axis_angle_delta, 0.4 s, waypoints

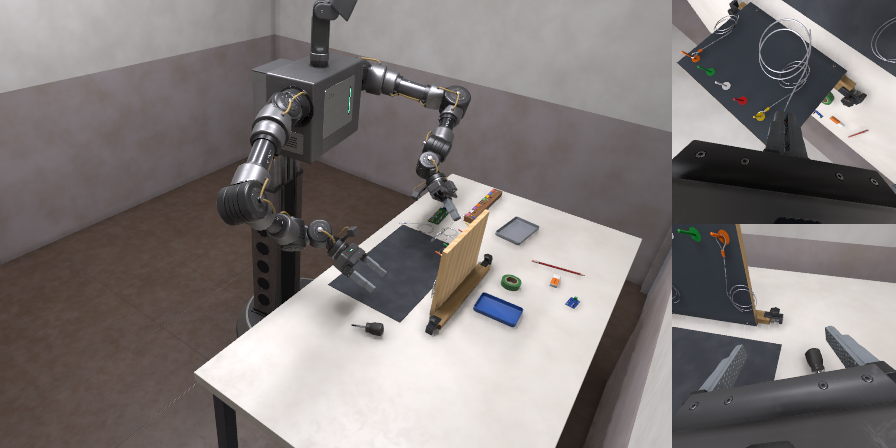R 489 -406 124, 91 0 -41, 11 -96 25, 110. L 602 -44 186, 72 -51 -47, 26 82 -50, 3. Base. Camera 875 -1486 1031, -37 76 -54, 88 47 6

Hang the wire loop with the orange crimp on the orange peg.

right position: 0.0 0.0 0.0; rotation: 0.91 -0.41 0.10 0.1
left position: -0.1 -8.6 0.7; rotation: 0.57 -0.79 -0.22 31.7; gripper: 0.0
base: 0.0 0.0 0.0
